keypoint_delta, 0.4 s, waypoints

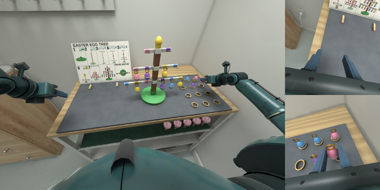R 439 389 557, -10 58 81, 99 0 12, 28. L -399 314 315, -8 82 56, 99 0 14, 56. Base. Camera 1340, 0 70 72, 100 0 0

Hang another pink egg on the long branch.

R396420410525500502470500496 L500500500
